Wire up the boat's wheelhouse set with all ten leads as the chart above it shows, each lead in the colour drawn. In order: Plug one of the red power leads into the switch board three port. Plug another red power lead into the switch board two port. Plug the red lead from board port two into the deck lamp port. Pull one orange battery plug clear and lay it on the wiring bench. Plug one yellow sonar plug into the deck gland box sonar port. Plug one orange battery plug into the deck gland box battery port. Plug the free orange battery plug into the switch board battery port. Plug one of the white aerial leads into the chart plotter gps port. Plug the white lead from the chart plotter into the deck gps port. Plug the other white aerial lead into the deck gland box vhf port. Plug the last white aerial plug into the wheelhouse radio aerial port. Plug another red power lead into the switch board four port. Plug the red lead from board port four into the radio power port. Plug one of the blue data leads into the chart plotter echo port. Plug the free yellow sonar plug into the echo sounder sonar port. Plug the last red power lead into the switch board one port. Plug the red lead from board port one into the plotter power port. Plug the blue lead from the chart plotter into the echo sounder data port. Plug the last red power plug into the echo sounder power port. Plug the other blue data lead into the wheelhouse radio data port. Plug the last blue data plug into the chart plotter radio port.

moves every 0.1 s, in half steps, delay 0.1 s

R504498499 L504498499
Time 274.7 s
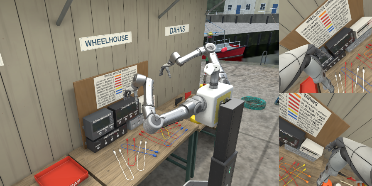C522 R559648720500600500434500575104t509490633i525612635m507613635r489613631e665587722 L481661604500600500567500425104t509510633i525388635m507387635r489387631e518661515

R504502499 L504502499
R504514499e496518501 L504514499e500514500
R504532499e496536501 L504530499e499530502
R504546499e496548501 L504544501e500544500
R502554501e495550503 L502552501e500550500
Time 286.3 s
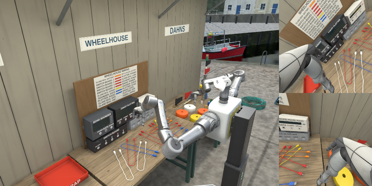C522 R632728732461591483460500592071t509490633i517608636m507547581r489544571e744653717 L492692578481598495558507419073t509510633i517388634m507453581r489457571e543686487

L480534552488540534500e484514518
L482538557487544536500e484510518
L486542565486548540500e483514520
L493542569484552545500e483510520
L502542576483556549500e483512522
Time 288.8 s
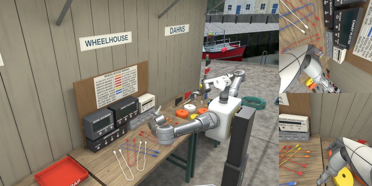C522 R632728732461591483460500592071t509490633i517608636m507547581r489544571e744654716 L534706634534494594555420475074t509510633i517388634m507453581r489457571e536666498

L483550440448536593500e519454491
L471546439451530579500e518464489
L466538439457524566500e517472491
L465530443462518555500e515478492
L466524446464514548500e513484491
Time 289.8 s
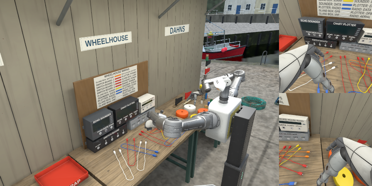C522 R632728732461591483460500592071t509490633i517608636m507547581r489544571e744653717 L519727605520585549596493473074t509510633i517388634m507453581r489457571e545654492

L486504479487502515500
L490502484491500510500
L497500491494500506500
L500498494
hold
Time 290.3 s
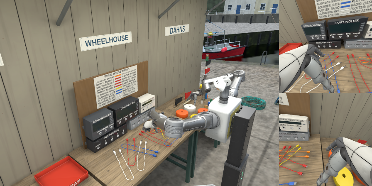C522 R632728732461591483460500592071t509490633i517608636m507547581r489544571e744653717 L516728600512591541596500472074t509510633i517388634m507453581r489457571e546654491

hold
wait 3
L505498497
hold
hold
hold
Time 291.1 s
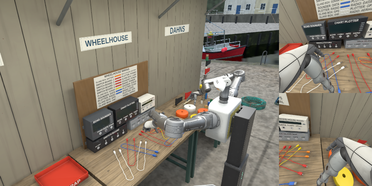C522 R632728732461591483460500592071t509490633i517608636m507547581r489544571e744653717 L516728600512591541596500472074t509510633i517388634m507453581r489457571e546654491

hold
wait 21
L497518522502488499500t501496501i500507502
L495538549505474497500t501493501i499510502
L492556575507462498500t502490501i500513501
L490566589510456501500t502489500i500511500
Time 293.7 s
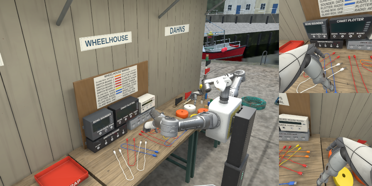C522 R632728732461591483460500592071t509490633i517608636m507547581r489544571e744653717 L515735609507589545599499487061t510503634i516398636m507453581r489457571e535658503

L489572597511452504500t502490500i500509500
L491572598511450504500t502491500i500509500
L493572596511448504500t502491500i500510500
L493572596511448504500t502490500i500510500e457596669
L493572596511450505500t502490500i500510500e480598668
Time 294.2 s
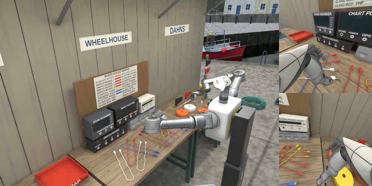C522 R632728732461591483460500592071t509490633i517608636m507547581r489544571e744653716 L511754635484584552595499531038t512488634i516413636m507453581r489457571e516680542

L493574596510450507500t502490500i500510500e497596660
L493574598510450507500t502492500i500506500
L492572594508452507500t501493500i500506499e530568660
L494562582508458509500t501493500i499505499e538534650
L495546565506466508500t500491498i501515497m500500499r500500499e539514625
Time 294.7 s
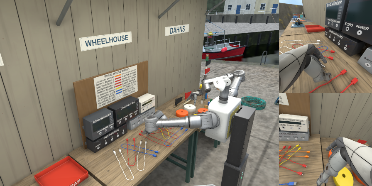C522 R632728732461591483460500592071t509490633i517608636m507547581r489544571e745653716 L507773659459579546574500567021t514476634i516424635m507453580r489457571e520698582

L498524535505480506500t500501500i500501500m500499500r500500501
L500506508t500500501i500499500r500500501
Lt500492499i501506499m500500499r500500499
L499498496t503473492i504525492m500500496r500500497
Lt500498500i499498501m500501500r500500499
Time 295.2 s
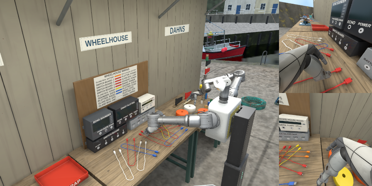C522 R632728732461591483460500592071t509490633i517608636m507547581r489544571e745653716 L507776664453577544568500574002t516464632i518438633m507453579r489457570e524699591

Lt499508502m500500502r500500501
Lm500500502
L499498498m500500501
hold
Lt500501500i500499500
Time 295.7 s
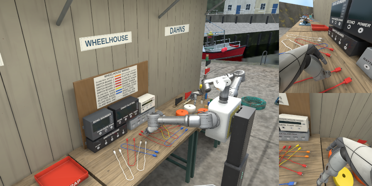C522 R633728732461591483460500592071t509490633i517608636m507547581r489544571e745653716 L507776664453577544568500573015t515471634i516428636m507453580r489457571e524700591

hold
hold
L486508510500498500500e508496521
L472518523500496500500e514494536
L462524534500494500500e521506542
L457528539500494500500
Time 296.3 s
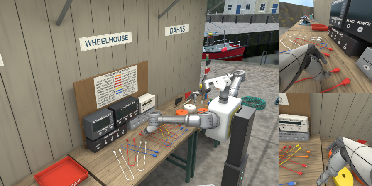C522 R633728732461591483460500592071t509490633i517608636m507547581r489544571e745653716 L503779668452577542566500575015t515472634i516427636m507453580r489457571e526699597

L466530529
L481530515
L493526504
L496520499
L499514498
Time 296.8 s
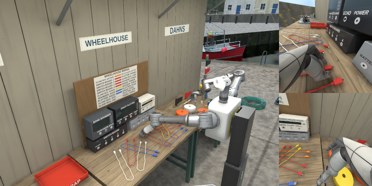C522 R632728732461591483460500592071t509490633i517608636m507547581r489544571e745653716 L496787673451577541565500576015t515472634i516427636m507453580r489457571e530705601

L501510498
L501512498
hold
Lt500502501
L499510496498498499500t500503501
hold
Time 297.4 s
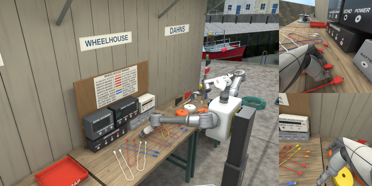C522 R633728732461591483460500592071t509490633i517608636m507547581r489544571e744653717 L496787674451576542565499576014t515470634i516427636m507453580r489457571e530705601

L499510496498500499500t500504501
hold
hold
L499506498t500501501i500502500
L499502498t500497500i500505500
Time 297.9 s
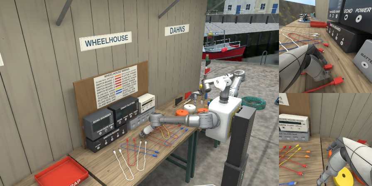C522 R633728732461591483460500592071t509490633i517608636m507547581r489544571e744653717 L496787674451576542564499576014t515471634i516427636m507453580r489457571e530705601

Lt501496500i500505500
Lt501495500i500506500
Li501506500
Lt501495500
Lt501494500
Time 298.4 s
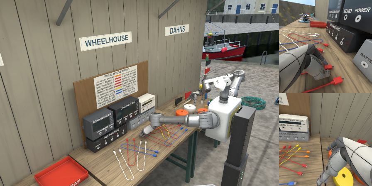C522 R633728732461591483460500592071t509490633i517608636m507547581r489544571e745653716 L496787674451577542565499576007t516467635i517436636m507453580r489457571e530705601

L499502496t501489497i501510497m500500499r500500499
L499496496503500505500t502478493i503520492m500500496r500500497
L502488494507500511500t503473489i505527488
L504472495516500522500t503468486i506532484m500500496r500500497
L506462495524500530500t502475490i505525489m500500497r500500497e501478511
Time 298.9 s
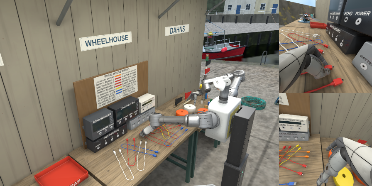C522 R632728732461591483460500592071t509490633i517608636m507547581r489544571e745653716 L496786674447572545565500576001t516463634i517438635m507453577r489457568e529705601

L506462495526500531500t502480493i504520492m500500497r500500497e506470523
L504466495523498526500t502476491i505524489m500500497r500500497e509476526
L501480496514498517500t501483494i503519492m500500497r500499497e509488519
Lt501483494m500500497r500499497
Lt501482494m500500497r500499497
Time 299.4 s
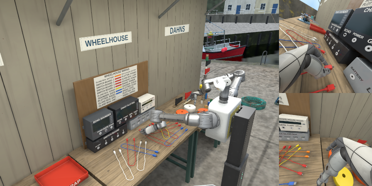C522 R633728732461591483460500592071t509490633i517608636m507547581r489544571e745653716 L496778674434550556564500576002t516464634i517438635m507453572r489456563e530699605

Lt501482494m500500497
Lt501482494m500499497r500499498
Lt501481494
Lt501481494r500498499
L499498496t501481494
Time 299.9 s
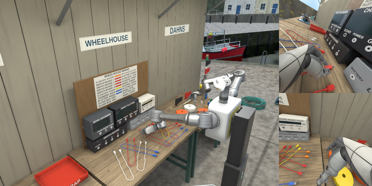C522 R633728732461591483460500592071t509490633i517608636m507547581r489544571e745653716 L496777674434551555564500577003t516464634i517439635m507452568r489454560e530699605

Lt501481494
Lt501481494
L501500496t501481494
Lt501481493
L504486495502500501500t501481493e501488504
L509462490505500506500t501481493e502454515
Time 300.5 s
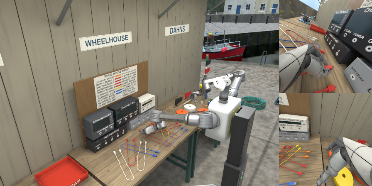C522 R633728732461591483460500592071t509490633i517608636m507547581r489544571e745653716 L496778673434551555564500577003t516464634i517438635m507452568r489453560e530698605

L518436482508500509500t500482494e506424527
L525416479509500511500t501479493i504520492e508406528
L532396472510500514500t502475490i505524489e509400517
L538388466512500514500t502472488i505528486e510398509
L541380460514500515500t503468486i505532484e519392512
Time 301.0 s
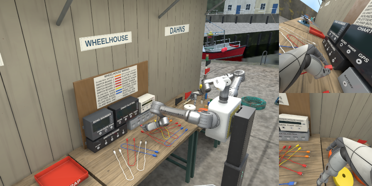C522 R633728732461591483460500592071t509490633i517608636m507547581r489544571e745653716 L501760669431541559565500576002t516463634i519438635m507452568r489453560e531679609

L544376459514500517500t503465483i507535481e528390513
L546376460514500517500t504461480i508538477e539390516
L546376460514500517500t504461480e539396508
L544376459514500517500t504462481e547394504
L544376459516500517500t504462481e558394503
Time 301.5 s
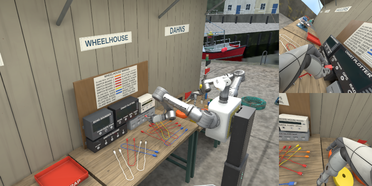C522 R633728732461591483460500592071t509490633i517608636m507547581r489544571e745653716 L514725659427522565567500575001t516463634i518439635m507452568r489453560e541644610

L544376459516500517500t504462481e565396501
L546376460516502517500t504462481e574394498
L541374462516500517500t504462481e570400484
L535374469516500517500t504462481e570404471
L526370477516500517500t504462481e574406462
